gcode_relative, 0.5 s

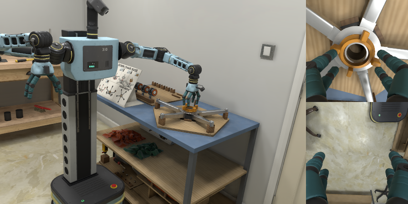R 324 -400 1060, 0 0 -100, 0 100 0, 112, tips 19 -66 131, 19 66 131, -19 66 131, -19 -66 131. L 413 523 878, -1 0 -100, -1 -100 0, 71, tips 19 44 131, 19 -44 132, -19 -44 131, -19 44 131. Base. Camera 1395 -821 1398, -67 68 -31, 69 72 7

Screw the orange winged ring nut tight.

T2 G91 G1 X0.0 Y-0.6 Z0.3 A0.0 B0.1 C63.3 S71.0
